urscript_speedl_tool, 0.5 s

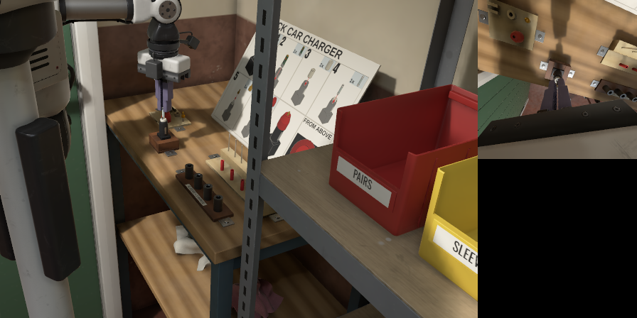R -147 492 1100, -1 100 -2, 87 0 -50, 5. Base. Camera 1447, 2 49 87, 100 -5 0

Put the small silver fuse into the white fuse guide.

speedl(in_tool([0.001, 0.000, 0.023, 0.00, 0.00, 0.00]), a=5)
rq_move(240)
set_base([0.000, 0.000, 0.000])
